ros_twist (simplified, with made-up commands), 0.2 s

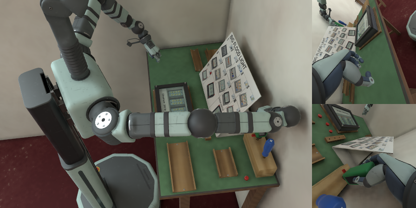R 611 -369 965, 7 -1 -100, 22 98 0, 35, tips 14 14 105, 17 62 105, 4 61 105, -11 59 102. L 474 304 854, 20 -3 -98, -16 99 -6, 20, tips 14 -17 90, 14 -62 91, 5 -37 62, -8 -34 56. Base. Camera 25 -763 1869, 23 59 -77, 89 -45 -8

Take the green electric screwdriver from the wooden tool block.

right_twist: {linear: {x: 0.000, y: 0.006, z: 0.055}, angular: {x: 0.00, y: 0.01, z: 0.00}}
right_gripper: {position: 0.021}
right_thumb: {thumb_x: 0.000, thumb_y: 0.000, thumb_z: 0.000}
right_index: {index_x: 0.000, index_y: 0.000, index_z: 0.000}
right_middle: {middle_x: 0.000, middle_y: 0.000, middle_z: 0.000}
right_ring: {ring_x: 0.000, ring_y: 0.000, ring_z: 0.000}
left_twist: {linear: {x: 0.000, y: -0.002, z: 0.000}, angular: {x: 0.00, y: 0.00, z: 0.00}}
left_gripper: {position: 0.020}
left_thumb: {thumb_x: 0.000, thumb_y: 0.000, thumb_z: 0.000}
left_index: {index_x: 0.000, index_y: 0.000, index_z: 0.000}
left_middle: {middle_x: 0.000, middle_y: 0.000, middle_z: 0.000}
left_ring: {ring_x: 0.000, ring_y: 0.000, ring_z: 0.000}
cmd_vel: {linear: {x: 0.000, y: 0.000}, angular: {z: 0.00}}
